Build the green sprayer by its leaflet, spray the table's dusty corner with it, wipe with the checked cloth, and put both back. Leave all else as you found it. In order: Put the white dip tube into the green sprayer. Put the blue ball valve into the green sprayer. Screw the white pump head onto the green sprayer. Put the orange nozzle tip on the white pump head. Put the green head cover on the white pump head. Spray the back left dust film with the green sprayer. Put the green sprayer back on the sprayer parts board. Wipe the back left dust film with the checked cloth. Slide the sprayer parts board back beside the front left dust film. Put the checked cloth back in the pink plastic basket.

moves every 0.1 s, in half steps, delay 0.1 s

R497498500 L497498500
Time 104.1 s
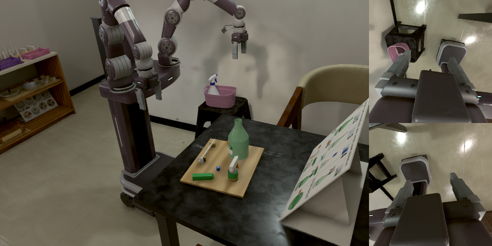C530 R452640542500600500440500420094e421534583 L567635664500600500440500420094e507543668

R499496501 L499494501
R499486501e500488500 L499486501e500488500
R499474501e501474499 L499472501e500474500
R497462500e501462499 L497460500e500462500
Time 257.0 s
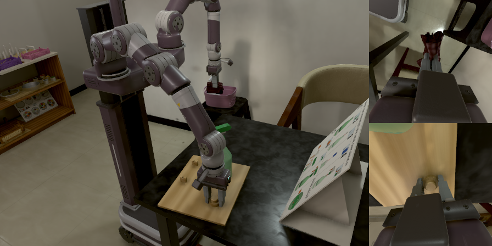C530 R509682434500600499589500455037e475576469 L530673652499600500542500591008e527546649

R552498579
R553498580
R552498579503502500500
R547498574
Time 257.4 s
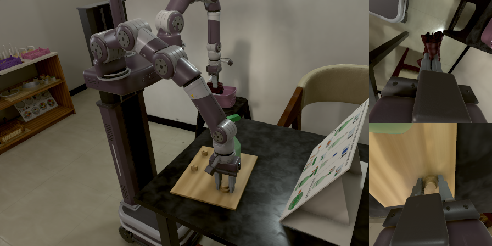C530 R520682449500600499589500455037e482574478 L531673653499600500541500591008e527546649

R536498558
R524498538
R510498518
R501498507
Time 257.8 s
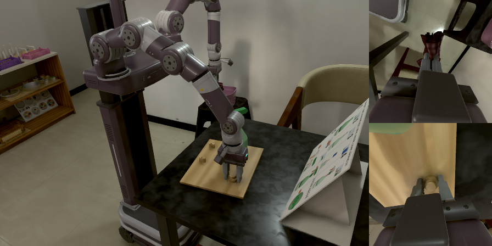C530 R528682460500600499589500454037e487574485 L531673653499600500541501591008e527546649

R499498501500500500500
hold
hold
hold
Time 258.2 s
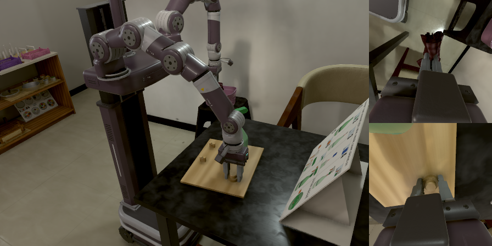C530 R528682460500600499589500454037e488574486 L531673653499600500541500591008e527546649

hold
hold
hold
R497498500500500500519
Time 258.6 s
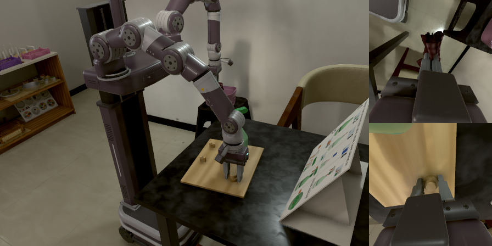C530 R528682460500600499589500454037e488574486 L531673653499600500541501591008e527546649

hold
hold
hold
R497498497
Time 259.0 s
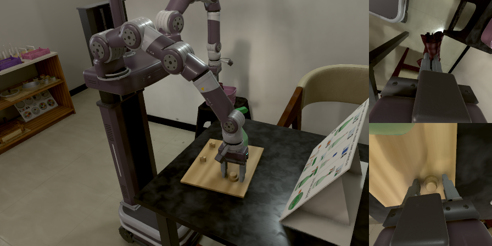C530 R528682461500600499589500454056e488574486 L531673653499600500541501591008e527546649

R499470499501500499500
R496434501
R476412507501508499500
R451406513500520500500
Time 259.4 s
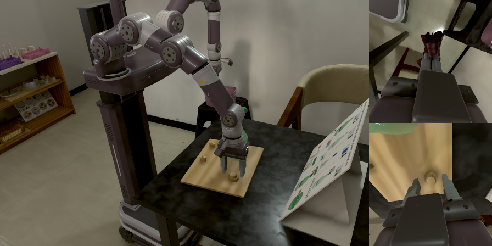C530 R528674461501600499589499454056e487567486 L531673653499600500541501591008e527546649

R429406518500528500500
R418406521501534501500
R414406522503536503500
R414406522503536503500
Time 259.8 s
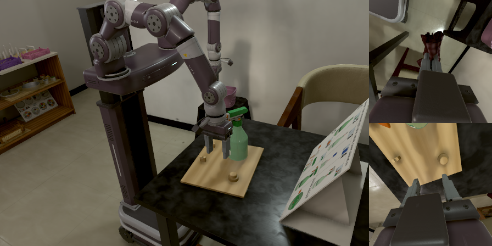C530 R513654465501600499577498436056e480544488 L530673653499600500541501591008e527546649

R414408522501536501500
R411406522501538501500
R411406522503540503500
R414408522503540503500
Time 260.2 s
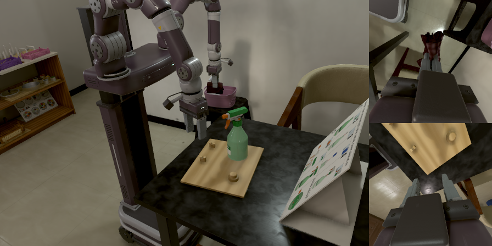C530 R496635469502600499557498418056e465522493 L531673653499600500541501591008e527546649

R439438516501528504500
R473474507501512504500
hold
hold
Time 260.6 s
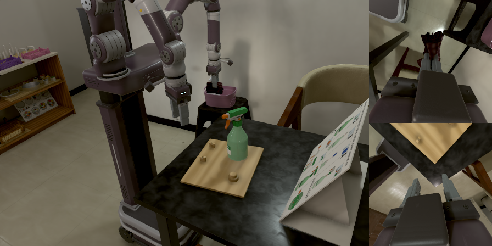C530 R486624472501600499543499410056e453511499 L530673653499600500541501591008e527546649

hold
hold
R496500499
R497500497
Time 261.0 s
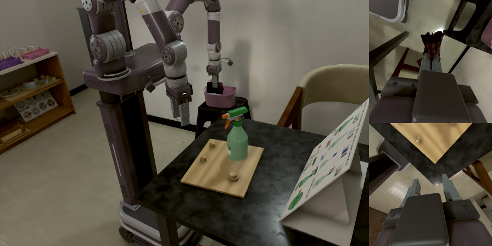C530 R486624472500600500543500410056e454511499 L530673653499600500541501591008e527546649

hold
hold
hold
B500501500
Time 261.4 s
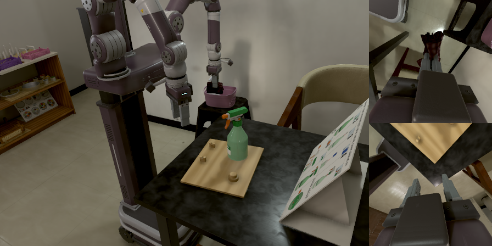C530 R486624472500600500543500410056e454511499 L531673653499600500541501591008e527546649

B498507500
B494516500
B490526500
B487535500
